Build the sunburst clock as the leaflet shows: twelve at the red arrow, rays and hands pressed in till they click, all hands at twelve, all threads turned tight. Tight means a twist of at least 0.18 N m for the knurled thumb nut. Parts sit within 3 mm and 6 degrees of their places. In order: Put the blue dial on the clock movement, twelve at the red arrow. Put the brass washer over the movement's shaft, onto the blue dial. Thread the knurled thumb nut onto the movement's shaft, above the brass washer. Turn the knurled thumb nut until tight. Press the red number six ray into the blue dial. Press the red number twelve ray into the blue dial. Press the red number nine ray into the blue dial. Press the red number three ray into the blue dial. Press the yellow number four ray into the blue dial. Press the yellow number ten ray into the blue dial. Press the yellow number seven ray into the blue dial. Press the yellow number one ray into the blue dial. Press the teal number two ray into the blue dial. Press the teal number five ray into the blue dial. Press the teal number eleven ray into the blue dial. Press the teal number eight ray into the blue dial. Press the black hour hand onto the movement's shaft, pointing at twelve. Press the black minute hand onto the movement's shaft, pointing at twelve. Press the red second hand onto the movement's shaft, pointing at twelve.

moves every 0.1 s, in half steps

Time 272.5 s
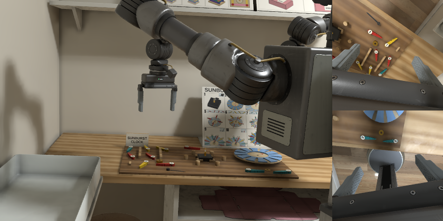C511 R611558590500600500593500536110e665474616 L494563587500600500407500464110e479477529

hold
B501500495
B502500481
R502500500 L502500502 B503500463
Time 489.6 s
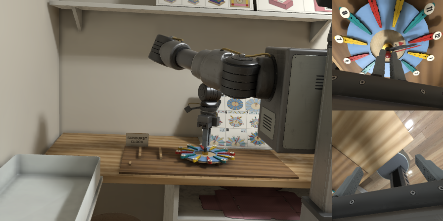C511 R682558603500600500589500455110e737473578 L545603622499600500546500589011e500510590

hold
L500502500
hold
hold
L500506500
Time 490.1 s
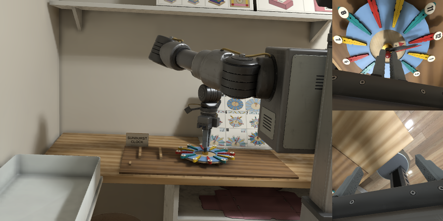C511 R682558603500600500589500455110e737473578 L545604622499600500546500589011e500510590

L500512500
L500514500
L500518500
hold
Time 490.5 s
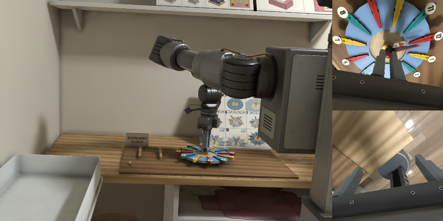C511 R683558602500600500589500455110e737473578 L545605622499600501546500589011e500511591

hold
L500504500
L500494500e498488498
L500492500
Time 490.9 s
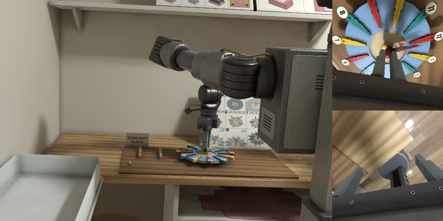C511 R682559603500600500589500455110e737473578 L545605622500600500546500589011e500510590

hold
hold
hold
hold
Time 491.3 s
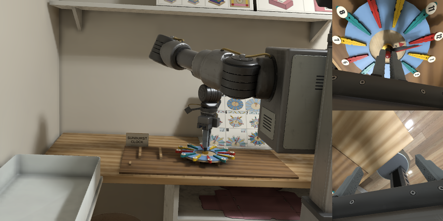C511 R683558603500600500589500455110e737473578 L545604622499600500546500589011e500509591

L500502500500500500511
L500504500
hold
hold
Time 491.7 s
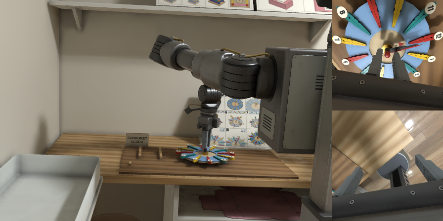C511 R682558603500600500589500455110e737473578 L545605622499600500546500589022e500510591

hold
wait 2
L500486498
L498466498500500500538
L491436494
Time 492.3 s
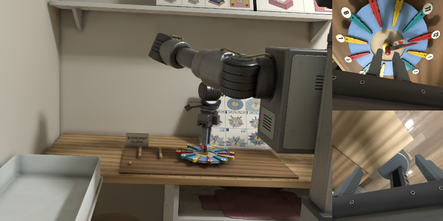C511 R682559603500600500589500455110e737473578 L545600622499600500546500589024e500508590

L478414488e483426471
L454408472e460418448
L431416456e439438431
L418434447e432452421
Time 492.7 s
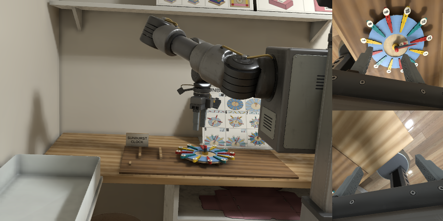C511 R683559603500600500589500455110e737473578 L535583615500600501546499589060e492494580

L419446450e441456421
L438462461e458468438
L464476475
L484488489
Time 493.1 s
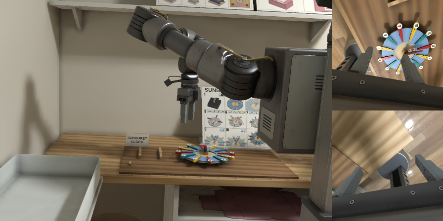C511 R682558602500600500589500455110e737473578 L524576609500600501546499589060e483488567

hold
hold
hold
hold
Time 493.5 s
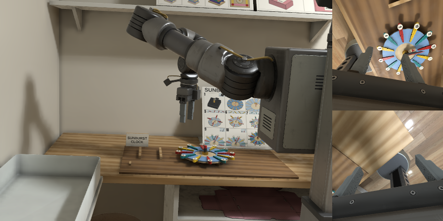C511 R682558603500600500589500455110e737473578 L523575608499600500546500589060e482488567

hold
hold
hold
hold
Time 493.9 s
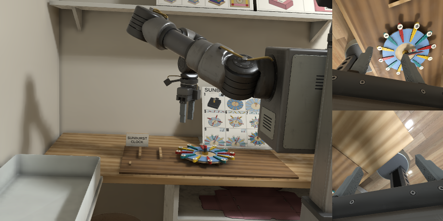C511 R682558603500600500589500455110e737473578 L523575608499600500546500589060e482488567

hold
hold
hold
hold
